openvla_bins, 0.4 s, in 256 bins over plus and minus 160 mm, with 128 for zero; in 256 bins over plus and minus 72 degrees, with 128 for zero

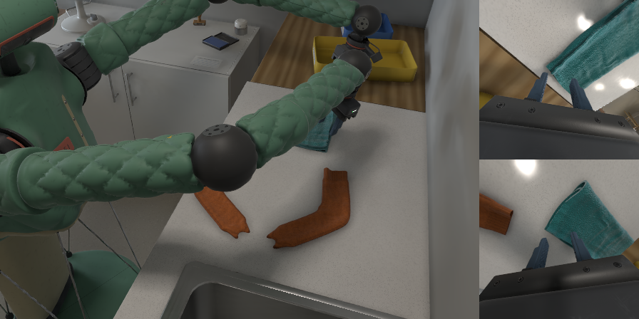R 251 -99 1247, -15 63 77, -55 -70 46, 44. L 327 -249 1414, -22 77 60, -91 7 -42, 44. Base. Camera 840, 2 -75 -66

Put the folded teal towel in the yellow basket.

101 127 136 124 170 163 111 100 123 140 131 90 89 111 128 128 128
